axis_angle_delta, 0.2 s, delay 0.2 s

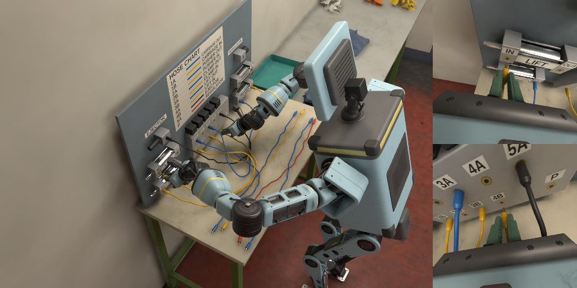R 659 -21 82, 76 10 -64, 0 -99 -15, 12. L 656 414 200, 77 1 -64, 0 -100 0, 12. Base. Camera -133 1167 1489, 40 -56 -72, -85 -53 -6

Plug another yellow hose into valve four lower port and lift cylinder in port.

right position: 2.2 0.2 0.1; gripper: 0.0
left position: 2.2 0.0 0.1; gripper: 0.0
base: 0.0 0.0 0.0
